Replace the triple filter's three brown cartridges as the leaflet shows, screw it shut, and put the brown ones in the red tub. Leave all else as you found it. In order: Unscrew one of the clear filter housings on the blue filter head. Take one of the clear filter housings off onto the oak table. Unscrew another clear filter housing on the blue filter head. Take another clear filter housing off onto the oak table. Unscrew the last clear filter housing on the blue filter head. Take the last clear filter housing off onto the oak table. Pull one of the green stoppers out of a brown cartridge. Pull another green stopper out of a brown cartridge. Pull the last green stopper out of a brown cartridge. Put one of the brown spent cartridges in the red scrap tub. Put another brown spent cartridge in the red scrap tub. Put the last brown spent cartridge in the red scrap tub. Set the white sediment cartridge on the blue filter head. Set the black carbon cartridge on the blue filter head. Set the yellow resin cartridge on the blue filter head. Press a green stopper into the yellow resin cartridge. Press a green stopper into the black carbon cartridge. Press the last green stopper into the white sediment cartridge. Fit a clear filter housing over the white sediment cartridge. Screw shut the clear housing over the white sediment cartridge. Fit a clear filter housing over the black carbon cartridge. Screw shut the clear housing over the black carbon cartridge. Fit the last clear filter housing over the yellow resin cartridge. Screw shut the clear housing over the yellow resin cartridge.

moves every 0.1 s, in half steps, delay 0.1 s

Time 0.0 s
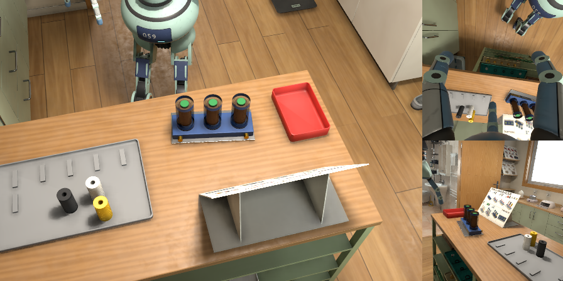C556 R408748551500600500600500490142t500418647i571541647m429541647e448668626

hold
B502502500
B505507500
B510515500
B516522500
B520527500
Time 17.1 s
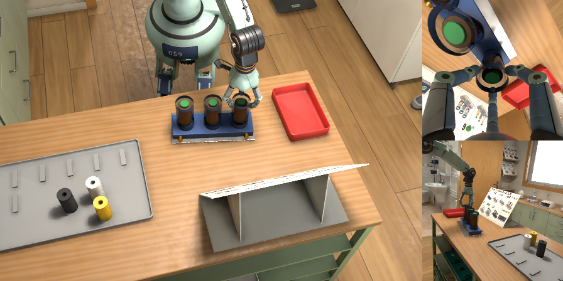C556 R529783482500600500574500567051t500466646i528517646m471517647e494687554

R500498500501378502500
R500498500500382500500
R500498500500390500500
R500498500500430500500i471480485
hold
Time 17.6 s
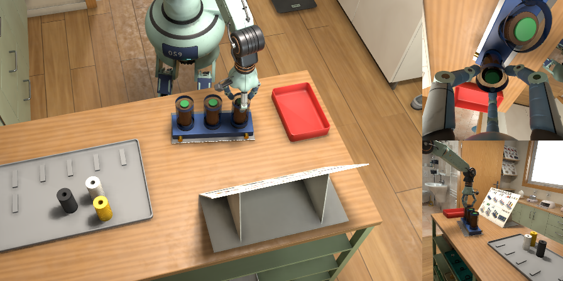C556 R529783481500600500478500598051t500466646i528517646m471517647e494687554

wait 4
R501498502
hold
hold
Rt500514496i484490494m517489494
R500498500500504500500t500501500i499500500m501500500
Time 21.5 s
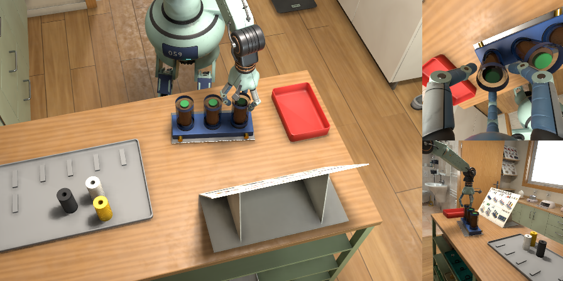C556 R529782481500600500439500579065t500460647i535520647m465520647e494687554

hold
hold
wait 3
R500502500
hold
hold
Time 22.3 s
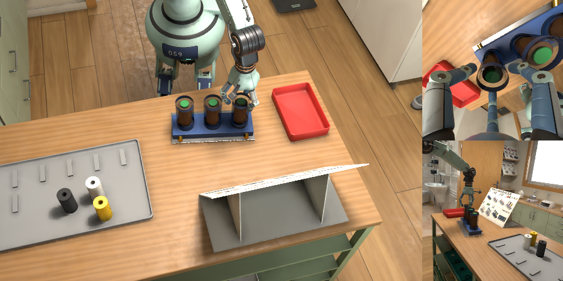C556 R529783481500600500441500581065t500460647i535520647m465520647e494687554

hold
R500500500498498501500t500512500i490494500m511493500
R500500500498496501500
R500500500500488500500t500513500i489494500m512493500
R500500500500474500500t500506498i495496498m507496497
R500500500500436500500t500515494i483489492m519489491
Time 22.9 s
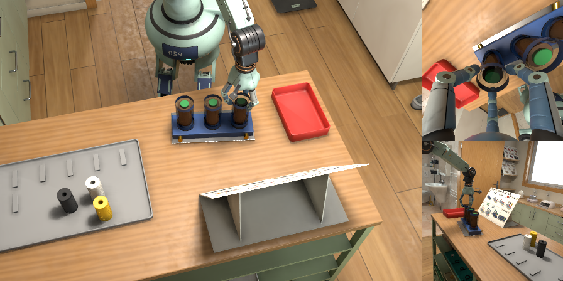C556 R529782481500600499435500576053t500466648i530518648m470517649e494687554

R501500502501400502500t500524489i472482485m531483483
R500500500501384502500t500527488i468481482m534481481
R500498500500380500500i469482483m533481482
R498498501500380500500m532480482
R498498501500380500500
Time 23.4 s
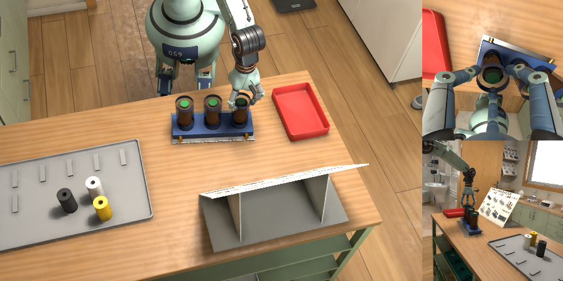C556 R529783481500600499400500491051t500467646i529517646m471517647e494687554

R500498500501382502500
R500498500501382502500
R500498500500382500500
R500498500500380500500
R500498500501380502500
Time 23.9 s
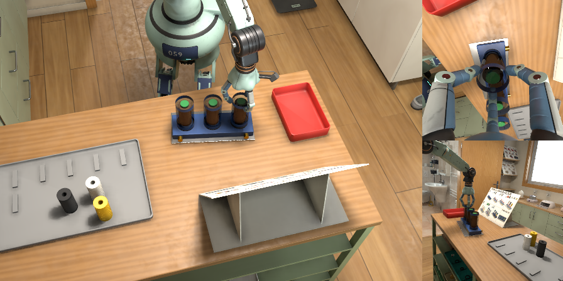C556 R529783481500600500464500407051t500467646i528518646m471517647e494687554

R500498500501382502500
R500498500500382500500
R500498500500378500500
R500498500501378502500i471480484
R500498500501382502500
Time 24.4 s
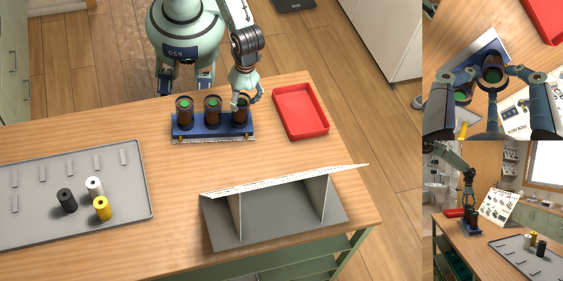C556 R529783481500600500569500427051t500467646i528518646m471517647e494687554

R500498500500382500500
R500498500500382500500
R500498500500380500500
R500498500500382500500
R501498502498380501500
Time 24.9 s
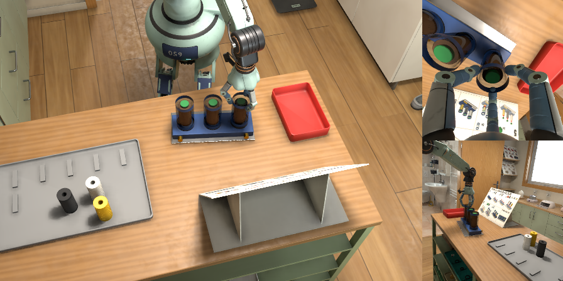C556 R529782481500600500596500529051t500467646i529517646m471517647e494687554

R501498502498382501500
R500498500501380502500
R500498500501378502500
R501498502500382500500
R501498502500390500500
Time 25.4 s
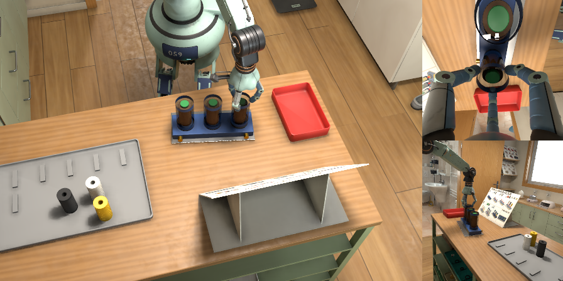C556 R529782481500600500515500599051t500467646i529517646m471517647e494687554

R500498500500432500500
R500498500500476500500
hold
hold
hold
